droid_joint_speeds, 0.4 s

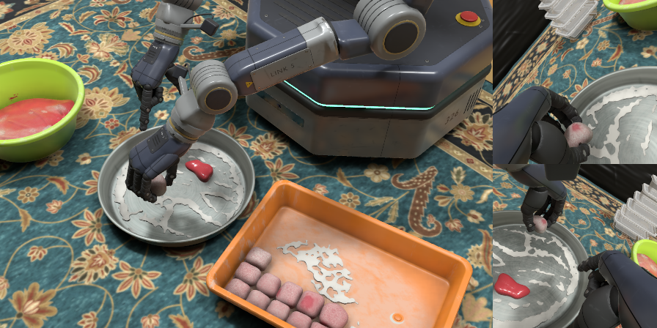R joints 67 43 -126 86 4 -34 74, 435 -136 111, -1 21 -98, 100 5 0, 72, tips 15 -12 123, 16 106 124, 6 44 74, -10 40 66, -22 39 60. L joints -21 26 -5 49 -2 -37 7, 553 -10 92, 0 0 -100, -93 36 0, 26, tips 15 -25 124, 21 -67 125, 4 -66 125, -12 -60 122, -28 -62 109. Torso joints 15. Camera 885 601 897, -45 -50 -74, -74 67 0

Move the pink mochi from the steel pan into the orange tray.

[0.00, 0.00, 0.00, 0.00, 0.00, 0.00, 0.00, 0.25, 0.000, 0.000, 0.000, 0.000, 0.000, 0.000, 0.000, 0.000, 0.000, 0.000, 0.000, 0.000, 0.000, 0.000, 0.000, 0.03, -0.08, 0.00, 0.17, 0.03, -0.09, -0.05, 0.76, 0.000, 0.000, 0.000, 0.000, 0.000, 0.000, 0.000, 0.000, 0.000, 0.000, 0.000, 0.000, 0.000, 0.000, 0.000, 0.000]
